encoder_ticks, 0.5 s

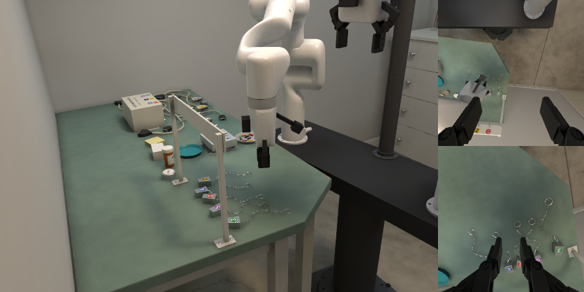R joints 37 16 3 104 -1 60 -108, 478 16 121, -1 0 -100, 53 85 -1, 29. L joints 56 -25 -19 96 -8 108 -144, 342 192 424, 0 0 -100, 0 100 0, 89. Camera 1025 739 569, -45 -79 -41, -85 52 -7
2468,2235,2081,3229,2038,2733,821,29,2686,1760,1832,3142,1952,3274,412,89

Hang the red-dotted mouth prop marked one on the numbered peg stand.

2466,2321,2079,3230,2029,2641,857,29,2686,1760,1832,3142,1952,3274,412,89
